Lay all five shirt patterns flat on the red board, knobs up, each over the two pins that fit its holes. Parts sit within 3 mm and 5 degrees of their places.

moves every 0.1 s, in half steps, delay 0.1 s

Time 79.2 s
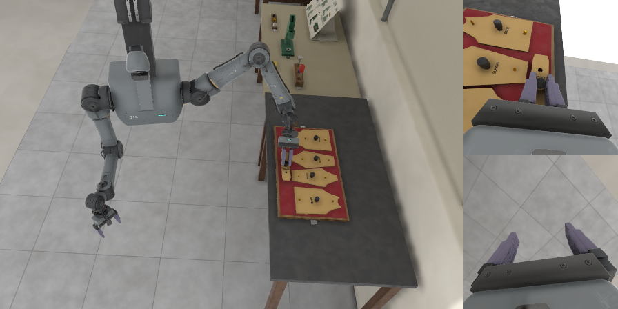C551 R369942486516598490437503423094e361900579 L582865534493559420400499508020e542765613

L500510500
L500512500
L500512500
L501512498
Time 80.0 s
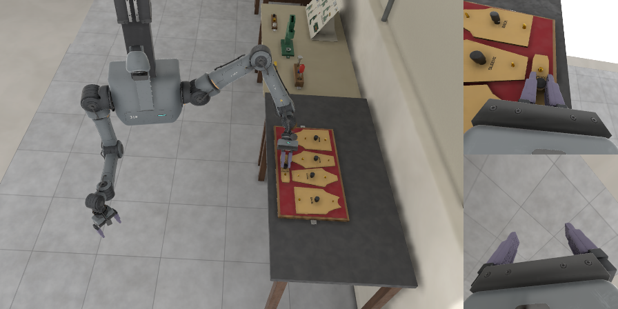C551 R369942486516598490437503423094e361900579 L581869534493559419400500509020e545769613

L500500500
L501500498
hold
hold
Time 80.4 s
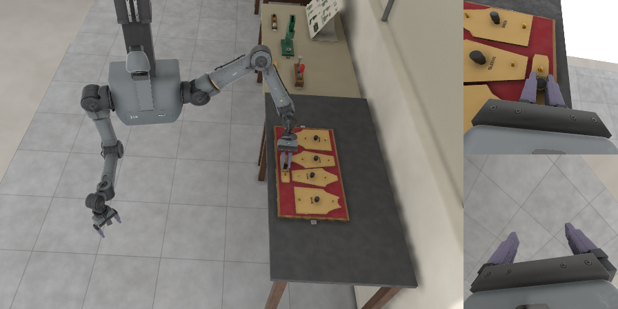C551 R369942486516598490437503423094e361900579 L581869534493559419400500509020e545769613

hold
hold
L501500498500500500512
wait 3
L500498500
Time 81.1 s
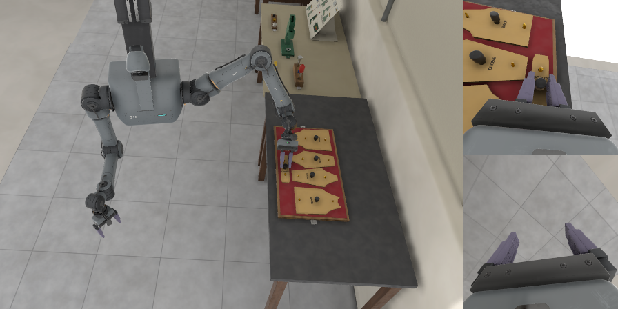C551 R369942486516598490437503423094e361900579 L582869534493559419400500509032e545769613

L500492500
L500484500500500500510
L499470502
L498458503
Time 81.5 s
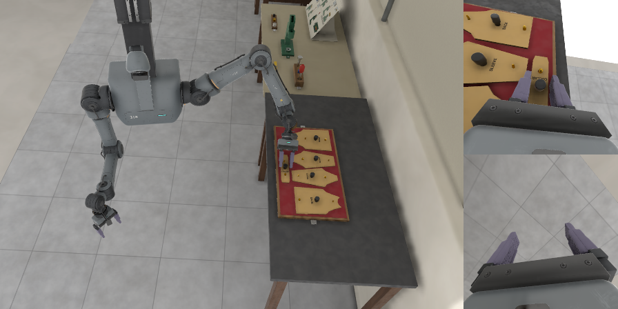C551 R369942486516598490437503423094e361900579 L582867534493559419400500509042e543766613

L495450504
L489448505
L488452506
L485460507
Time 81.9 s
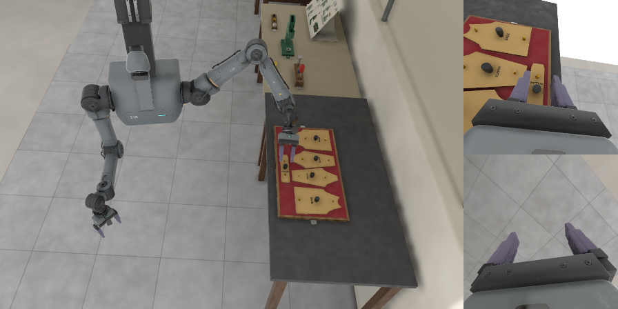C551 R369942486516598490437503423094e361900579 L580856535493559419400500508042e537759615

L488472506
L492484504
L496492502
hold
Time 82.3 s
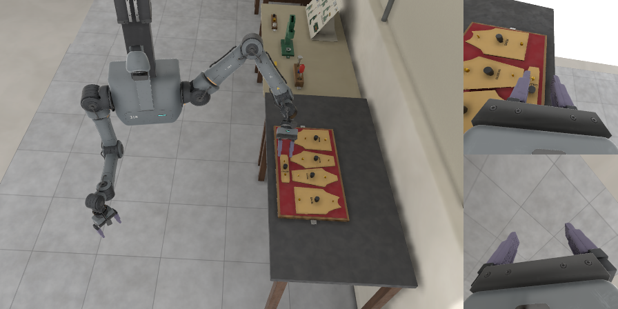C551 R369942486516598490437503423094e361900579 L578850536493559419400500508042e533755617

hold
hold
hold
hold
